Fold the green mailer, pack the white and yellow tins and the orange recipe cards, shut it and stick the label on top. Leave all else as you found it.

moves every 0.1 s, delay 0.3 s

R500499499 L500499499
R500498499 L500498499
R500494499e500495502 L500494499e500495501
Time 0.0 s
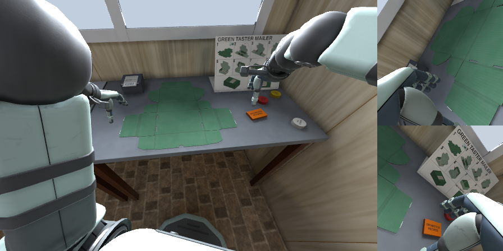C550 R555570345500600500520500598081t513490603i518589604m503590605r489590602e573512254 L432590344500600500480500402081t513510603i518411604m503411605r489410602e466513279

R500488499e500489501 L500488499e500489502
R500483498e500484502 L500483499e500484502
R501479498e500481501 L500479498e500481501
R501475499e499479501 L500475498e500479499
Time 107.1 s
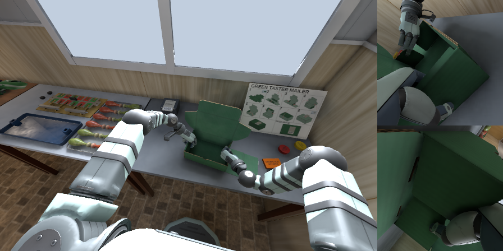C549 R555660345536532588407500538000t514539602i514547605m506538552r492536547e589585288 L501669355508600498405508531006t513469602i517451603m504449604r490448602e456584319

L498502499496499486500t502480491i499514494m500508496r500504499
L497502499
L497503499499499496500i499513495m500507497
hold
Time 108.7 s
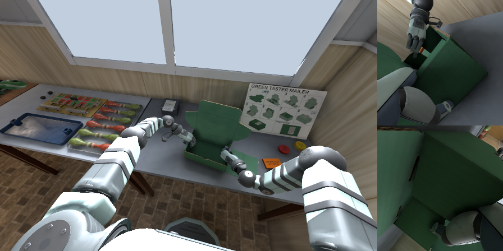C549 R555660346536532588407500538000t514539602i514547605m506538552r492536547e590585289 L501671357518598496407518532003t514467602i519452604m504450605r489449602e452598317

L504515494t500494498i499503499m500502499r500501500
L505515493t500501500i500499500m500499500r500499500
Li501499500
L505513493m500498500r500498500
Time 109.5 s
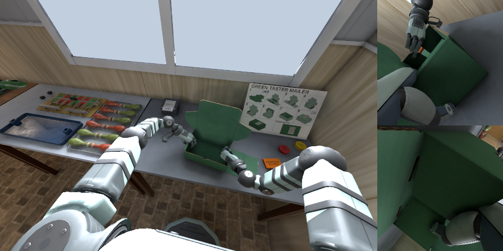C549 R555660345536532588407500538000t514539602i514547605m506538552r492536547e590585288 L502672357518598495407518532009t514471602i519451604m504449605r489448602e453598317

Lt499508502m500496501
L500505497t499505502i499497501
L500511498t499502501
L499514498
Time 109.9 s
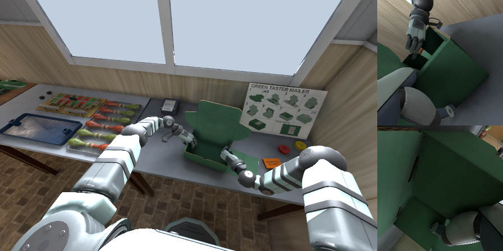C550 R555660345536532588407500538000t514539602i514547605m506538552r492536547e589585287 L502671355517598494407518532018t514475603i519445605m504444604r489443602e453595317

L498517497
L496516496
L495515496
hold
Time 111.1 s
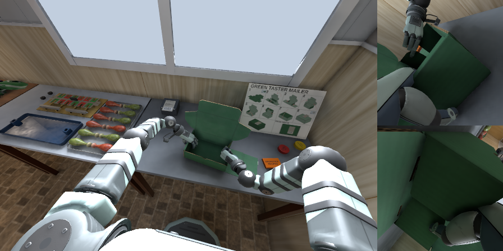C549 R555660346536532588407500538000t514539602i513548605m506537554r492536548e589585289 L503673358516599497407516533024t514478604i518442605m504442605r489442602e454599317

Rt499468500i502524499m499546524r497558534
Rt501477496i502509498m500534507r499544510
Ri503502499m501524500
Rm501518498r501507498 Lt496503501
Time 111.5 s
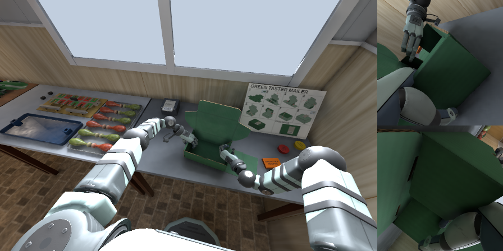C549 R555660346536531588407500538062t512503606i515589604m503567605r489568604e589586289 L503672358516599497407516532024t514478604i518442605m504442605r489442602e453600317

Ri501503499m500515497
R500500502501501500500t500504501i500499500m500503499r500500499 Lt497502500i500502500m500502500r500501500
R500488502499502506500t500509501i500496500m500490501r500496500 L495510495499505501500t498501500i500505500m500505500r500504500
R500474502497502513500i500496500m500484501r500495500e513475494 L495504496500511504500t499501500i500506500m500505500
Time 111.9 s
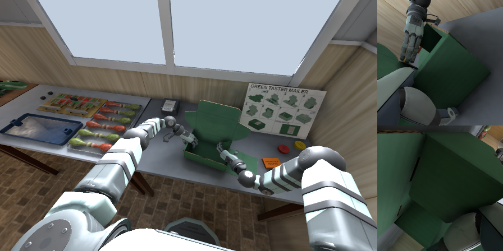C549 R555660346536532588407500538081t513490603i518587605m504593605r489589602e589586289 L503672358516599497407516533023t514478605i518442605m504442605r489442602e453599317

R500469500496503516500t500506500i500502499m500486501r500494500e517473491 L497499497500514505500i500506500m500506500r500504500
R499472496496503517500t500506501i500501500m500499501r500495500 L497494497501515505500i500506500m500506500r500504500
R499478493496503517500t500511501i500497500m500500501r500495500 L498493497501510503500i500506500m500506500r500504500
R498481492495503517500t499500500i500504499m500497500r500498500 Li500506500m500506500r500504500
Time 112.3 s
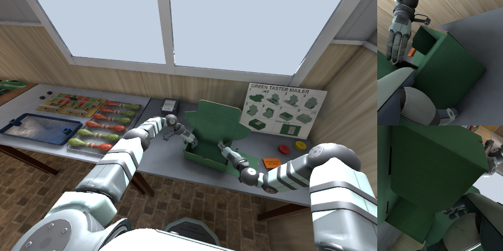C550 R555653345533539586409489540072t513498605i518580607m504584605r490585602e592580287 L502672356510599496410511543019t512478605i518447606m504446606r489446602e454599315

R498484492495503517500t500497499i500502498m500496499r500498500 Li500506500m500506500r500505500
R499486492495503517500i500501498m500496499 L498499497501499500500i500506500m500506500r500505500
R500488493495503516500i500498499 L492500494501496500500t501491499i499505498m500502499r500507500
R502490493496503515500t500501500 L485500491501492500500t501481495i499509495m500503497r500508500e492501500
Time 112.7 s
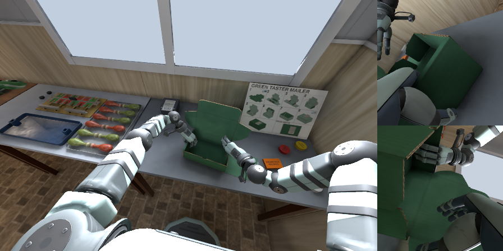C550 R554644342525553581416470546065t513504605i518582606m504581606r490580602e598571282 L502670356506600496415507553013t513479605i518453606m504453606r489450602e456600315

R504491492496503515500t500499500i500498500 L485501488500493500500t503472490i498513493m500505496e494507498
R508491491495503516500 L494503489t503474489i498516492m500506496e497507498
R515494491495503516500t500499500 L499504493499500500500t503474489i497518492m500508496r501505498e500503499
R524498490495503517500 L500504495499500500500m501507497
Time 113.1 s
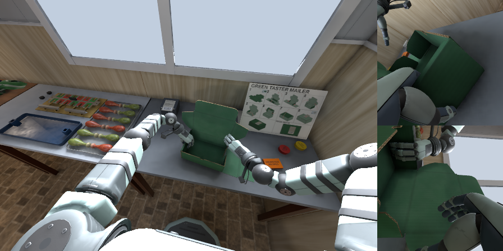C550 R555639339514564576428454552067t513501604i518581605m504578605r490579602e602567278 L498671354506600498412506546005t513474604i518456605m504457605r489458602e455599315

R532501490495503517500 Lt502474489
R539504490495503517500 Lr501505498
R542506489495503517500
R542506489496503517500
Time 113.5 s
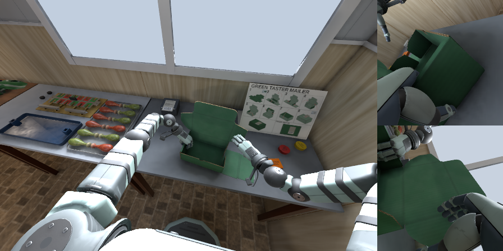C550 R562637335500571570443442559066t513500604i518579605m504578605r490579602e609565271 L497671353507600497411507545003t513474604i517457605m503458604r489460602e454600315

R541512490496503516500
R539523490496503515500
R531535492496502511500
R518544495498501505500
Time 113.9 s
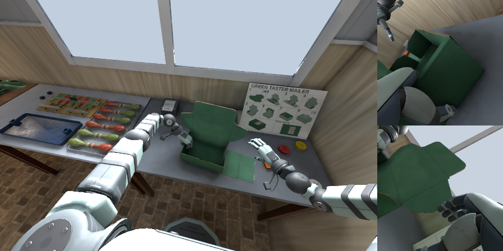C550 R582641330482574565464434566066t513500604i518579605m504578605r490579602e619568258 L497671353506600497411507545003t513474604i517458605m505458604r489460602e454600315

R508538497
R502518498 Lt502473488m499505497r502505498
hold
hold
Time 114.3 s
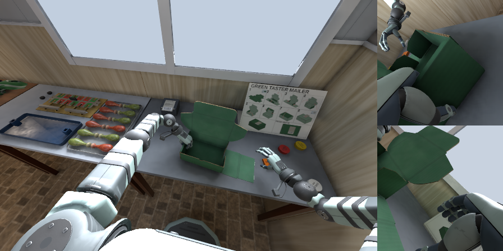C550 R591657328475574562472433569066t513500604i518579605m504578605r490579602e619580257 L497671353506600497411507545003t513474604i517458605m505459604r489460602e454600315

hold
hold
hold
R499499501
hold
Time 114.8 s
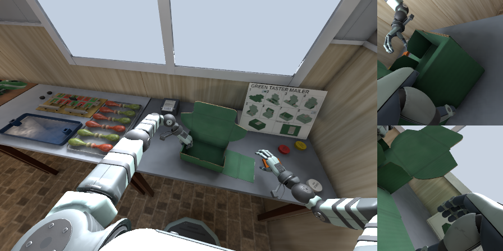C550 R592659328476574563472433569066t513500604i518579605m504578605r490579602e619584257 L497671353506600497411507546003t512474604i517458605m503459604r489460603e454600315

hold
Lm501504498r501506497
hold
R499500498 L499504497499500499500
R494503491500504500500 L498503498498500495500
R490507485500507500500 L497503498496499490500
R491512490500505500500e501513494 L496503498496499488500
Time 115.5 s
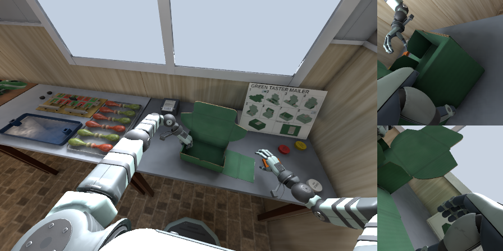C550 R592659328476574563472433569066t513500604i518579605m504578605r490579602e619584258 L497671353506600497411507546003t512474604i517458605m503459604r489460603e454600315

R493516498e499517496 L496503499496500490500
R488512504e496513503 L498503498497500494500
R480501507 Lt502474489r503508496
R478483507
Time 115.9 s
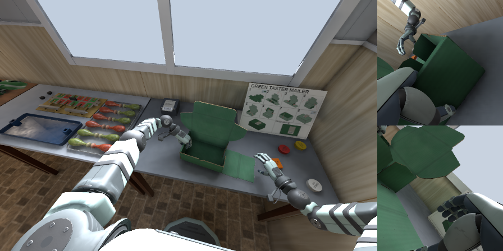C549 R589662324480574564477433570066t513500604i518579605m504578605r490579602e619588256 L497671354518598494413519545004t512474604i517458605m504458604r488460603e450602315

R480468507 L500503497500500500500
R475460509t503502501 L502503496501500504500
R469459511t504503501 L503504496502500509500
R464462513t504503501 L504504495503501511500e516485505
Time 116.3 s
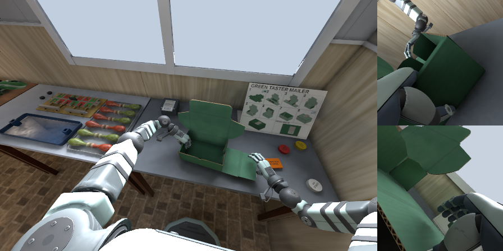C550 R583662326480574564477433571068t510498604i518579605m504578605r490579602e618589257 L496671354523597491414524544004t512474604i517458605m504458604r489460603e447603314

R461467514t504503501 L504504495503501510500e517479506
R458473515 L502504496502500506500e512484504
R458478515t504502500 Le505497500
R456483515
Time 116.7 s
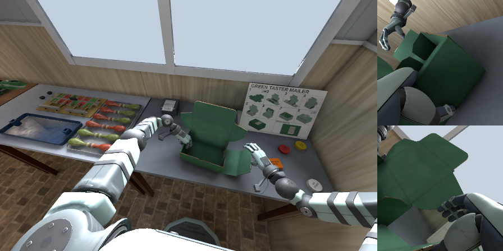C549 R571645331480574564477433570067t511499604i518579605m504578605r490579602e618576260 L497671354512599495412512545004t512474604i517458605m504458604r489460603e452599316

R456489516
R459503514
R465512512
R486495504 Lt501473489i499515492m500503499r502507496
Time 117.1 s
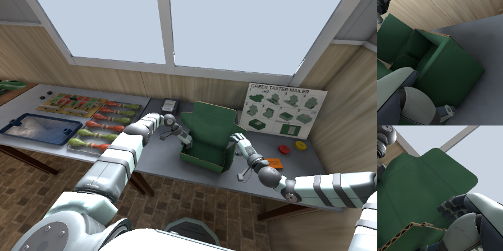C550 R552636337480574564477433570066t513501605i518579605m504578605r490579602e611572269 L497671354506600498411507546004t512475604i517458605m504459604r489461603e455594317

R509473496500499499500t503502501e514475485
R524475487495496497500
R529488482490492495500 Li498514493
R530494481487490493500 Li497513494
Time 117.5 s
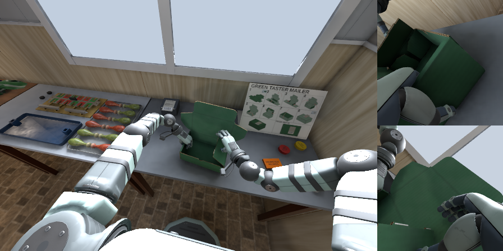C550 R540634341480574564477433571066t513500604i518579605m504578605r490579602e606570275 L497671353507600497411507546004t512475604i518458605m503458604r490461603e456594317

R529495481486490493500
R529495480485491493500t499499500
R529496480486491493500
R529495481486490492500t498499499
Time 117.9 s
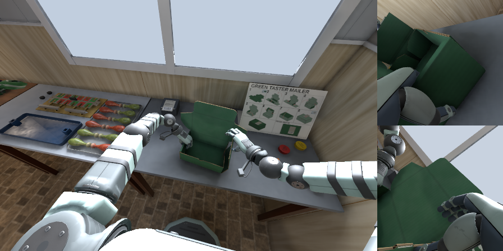C550 R552628334480585550462447576065t514502605i518579605m504578605r490579602e613551260 L497671354506600498411507546004t512475604i519458605m503459604r490461602e455594317

R530496481486490492500
R532504480487491493500
R535514480489492495500
R536526482494495497500t500499500
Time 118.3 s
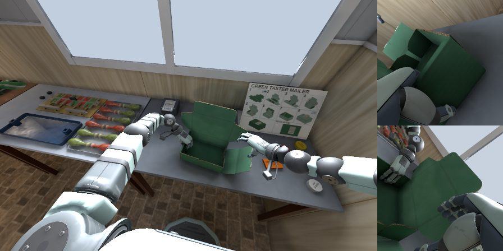C550 R564627326483594531448465578066t514501605i518579605m504578605r490579602e613542251 L497671354506600498411507545004t513475604i520458605m503459604r490461602e455594317

R532533486498498498500
R518522492
R506508497
hold
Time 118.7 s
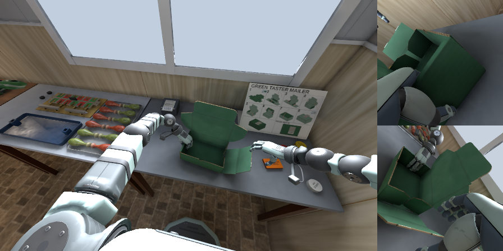C550 R579633317489598515438482576066t513500604i518579605m504578605r490579602e614540246 L497671354507600498411507545004t513475604i520458605m503459604r490461602e455594317

R498499500500500500500
hold
R500502499t500503500i500497500m500498500r500498500
R502520497t500504500i500498500r500495500
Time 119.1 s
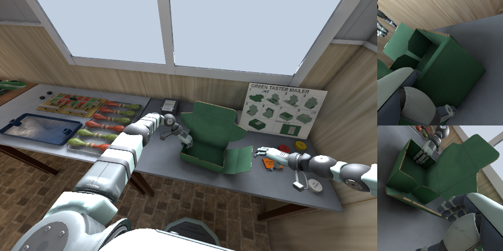C550 R584639315489598514437482576067t513500604i518579605m504578605r490579602e616544247 L497671354506600498411507545004t513475604i520458605m503459604r490461602e455594317

R502539495500501500500t500513501i500493501m500496501
R495540498t500503500i500497500r500498500 Lt502473489r501507495
R485528504t500509500i500494500m500497500r500499500
R477509508t500497500i500501500m500499500
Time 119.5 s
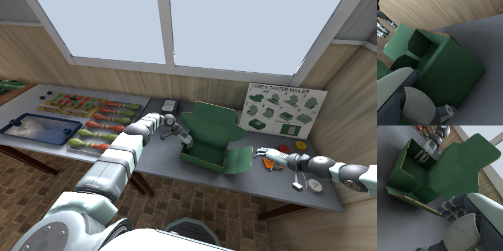C550 R585643315489598514437482576063t513502604i518577605m504577605r490577602e617546248 L497671354506600498411507545004t513475604i520458605m503459604r490461602e455594317

R474493509501500500500
R476490509503496502500t500495500
R479493509505491505500
R483496510506487506500
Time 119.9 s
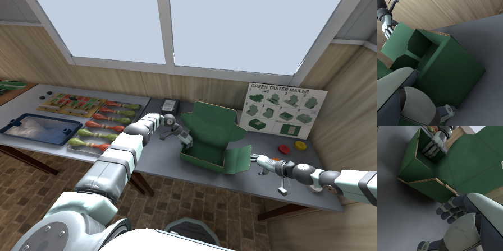C550 R578655317489598514438482576053t513508605i518573606m504574605r490575602e615554257 L497671353506600497411507545004t513475604i520458605m503459604r488461602e455594317

R484498510507486507500
R479496511508486509500m499501500
R474494513507486509500 Li496514493r503507496
R472493515506485509500
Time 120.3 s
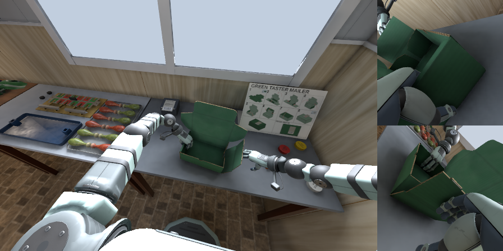C550 R570652321481597518431474567057t513505605i518574606m504574605r490575602e614556260 L497671353506600497411507546004t513475604i520458605m503459604r488461601e455594317

R472495515505486509500
R472499515504488506500
R471504514502490502500
R473511511498494495500i500504499
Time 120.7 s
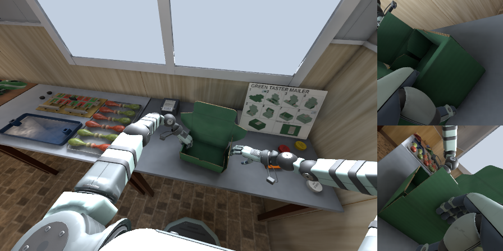C550 R558649328462590522422456545057t513504605i518573606m503575605r490575602e611566269 L497671353506600497411507546004t513475604i517458605m503459604r489461602e455594317

R478515508495498490500
R488511504496500491500i500503499m501500500
Ri500501500e497500503
Ri500499501 L500503496
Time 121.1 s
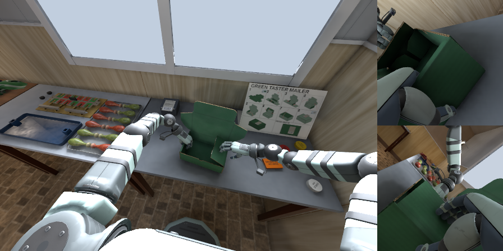C550 R547651333459589518418455534057t513504605i517573606m503574605r490575602e605569276 L497671353506600497411507546004t513475604i517458605m503459604r489461602e455594317

hold
R500501499i500499500
R499501499500501499500t500501500i500499500m500498500r500498500
R497503499497501493500t500504500i500496500m500495500r500495500
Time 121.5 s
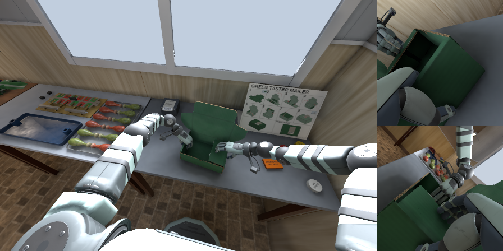C550 R545654334466593515414462536058t513504605i517575605m503575605r490575602e602568279 L497671353506600497411507546004t512475604i517458605m503459604r489461602e455594317

R495505500494500486500i500495500r500495500
R496508501493500484500t500504500m500495500r500495500
R498510500493500485500t500499500i500496500m500495500r500495500
R500510499494500486500i500495500m500495500r500495500
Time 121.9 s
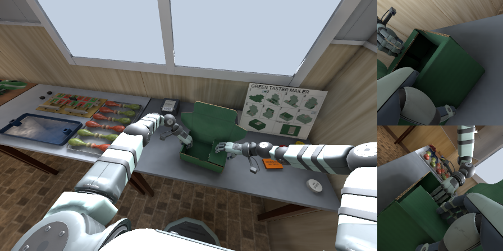C550 R544656334472595513412470537054t513506605i517572605m503574605r490572602e598564281 L497671353506600497411507546004t512475604i517458605m503459604r489461602e455594317

R502511499495500487500i500495500m500495501r500495500
R502510498496500491500t500508500i500497500m500499500r500498500 Lt501473489
R503510498498500495500
R505510497t500509500i500498500m500499500r500499500
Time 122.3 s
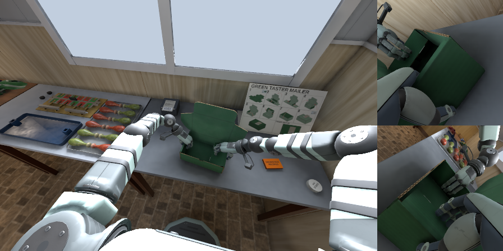C550 R544659334491600504409490539050t513507605i517568605m503569605r490566602e591559285 L497671353506600497411507546004t512475604i517458605m503459604r489461602e456594317

R506509498t500507499i500496499m500497500r500496500
R508506499t500506499i500495499m500496500r500499500
R510504501t500505499i500494500m500496500
R508506501i500495500m500496500r500499500
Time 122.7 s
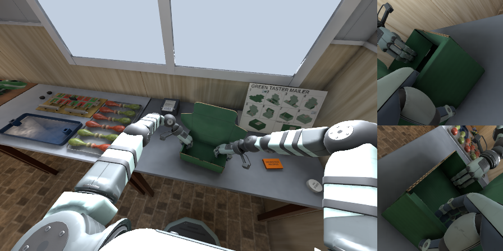C550 R546664333500600501408500539039t513515605i517565605m503567605r490564602e588560287 L497671353506600497411507546004t512475604i517458605m503459605r489461602e456594317

R504508500t500503500i500495500m500496500r500499500
R501508500t500504500i500495500m500496500
R501508499t500505499i500494499r500499500
R501508499t500505499i500493499m500496499
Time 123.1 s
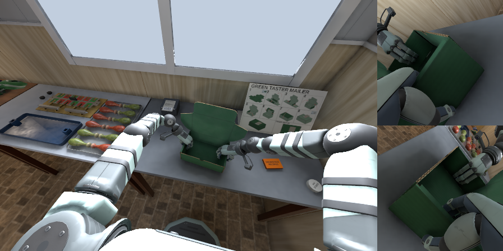C550 R548666333500600501408500539030t513520604i517561605m503563605r490563602e588562287 L497671353507600497411507546004t512474604i517458605m503458605r489461602e455594317

R502507498t500505499
Rt500505499i500493499r500499500
R503505498500500501500t501507499r500498500
R504504498502500506500t501508498i500492499m500497500
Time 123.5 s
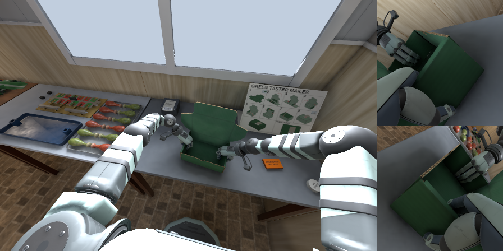C550 R548668334500600501408499539025t513523603i518560605m503561605r490562602e588564288 L498671353507600497411507546004t512474604i517457605m503458605r489460602e456594317

R504504497504500511500t501509498m500496500
R504503497505500514500t501509497i499491498r500498500
R504502497506500515500t501512496i499488497m500493498
R503502497506500515500t501513496i499487497m500492498r500497499
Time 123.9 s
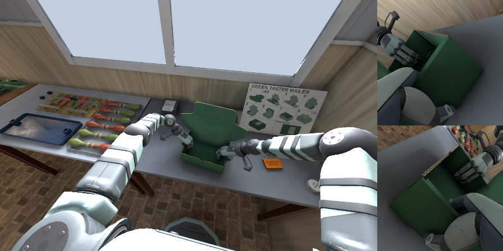C550 R549668334493600504408492539024t513524603i518559605m503561605r490561602e593568286 L498671353507600497411507546004t512474604i517457605m503458605r489460602e456594317

R502501498506500514500i500486497r500496499
R501500498504500509500t502513496i500485496
hold
Rt502515496i499485495m501491497r500496499
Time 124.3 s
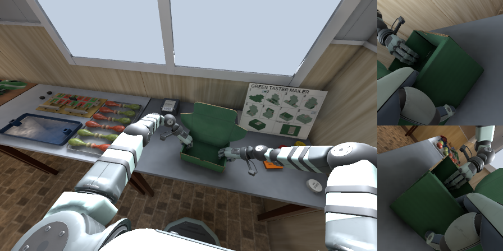C550 R549669333475596511411472537021t513526602i517559605m503561605r490562602e598575282 L497671353507600497411507546004t512474604i517458605m503458605r489460602e455594317

hold
Rt502517494i500486495r500497499
hold
Rt503518493i500486495r500497500
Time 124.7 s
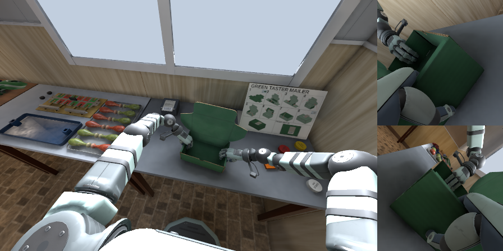C550 R549669333468594514414465536017t513528602i518556605m503557605r490559602e601579280 L497671353507600497411507546004t512474604i517458605m503458605r489460602e455594317

hold
R498500500499500498500t503520492i499485495m500493497
R498500500497500492500t503521491r500496499
R497501500495500488500i499485494m500493497
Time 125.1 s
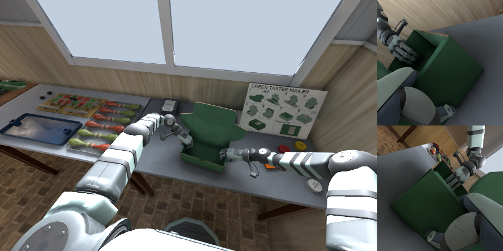C550 R549668333468594514414465537014t513529602i518554605m504556605r490558601e601578280 L497671353506600497411507546004t512474604i517458605m503458605r489460602e455594317

R497502500494500485500t503524489i499482493m500491497r500496499
R498503500495500488500t504525489
R500503499498500496500t504527488m500491498
R502502498501500505500t504528486i499483493r500497500
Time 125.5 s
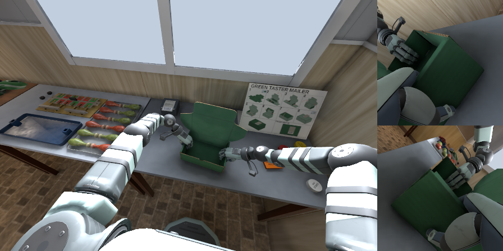C550 R549669333481598509410479538012t513529602i517553604m504554604r489556601e595570284 L497671353506600497411507546004t512474604i517458605m503458605r489460602e455594317

R502501498504500511500t504529485i499482493m500492498
R500499499506500514500t504527485i500483493m501491497r500497500
R499498500506500514500t505528484i502481492m501490496r501496499
R499498500505501511500
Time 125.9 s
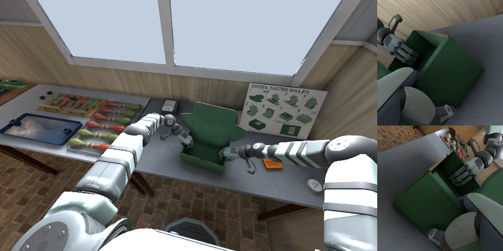C550 R550669333485599507409483538004t513533602i517548603m503550603r490553601e595570284 L497671353507600497411507546004t512474604i517458605m503458605r489460602e456594317

R500499500504501507500i503484493m500494497
hold
hold
R500502502500499500500
